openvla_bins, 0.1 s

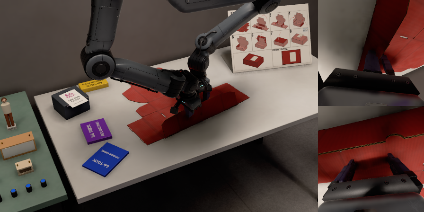R 163 -10 1764, 1 81 59, -82 34 -46, 94. L 124 28 1632, 12 55 82, -66 -57 48, 0. Base. Camera 1045, -1 -81 -59

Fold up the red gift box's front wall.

128 128 128 128 128 128 255 124 140 117 130 117 122 0 128 128 128
